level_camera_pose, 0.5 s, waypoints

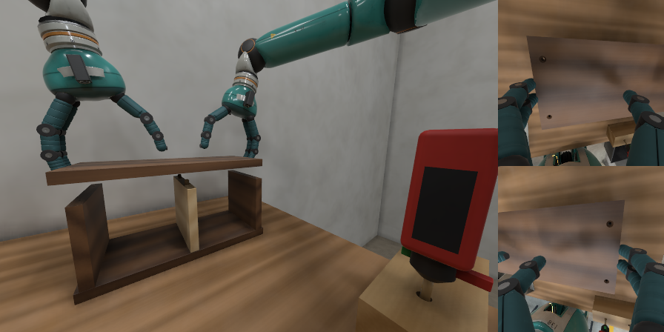R -48 16 398, -25 95 -17, 81 30 51, 101, tips 0 -59 146, 12 58 147, -12 59 147. L -226 17 282, 18 98 12, 82 -21 53, 121, tips 0 70 146, 12 -69 147, -12 -69 147. Base. Camera 216, 0 14 99, 100 0 0
R488504349475595483581530551101t500500500i500500500m500500500 L444504321518598512582479553121t500500500i500500500m500500500 B500500500

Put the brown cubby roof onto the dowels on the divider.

R487506349474595482580531551086t500500499i500484501m500484502 L446506322519597513582477552106i500516504m500515503
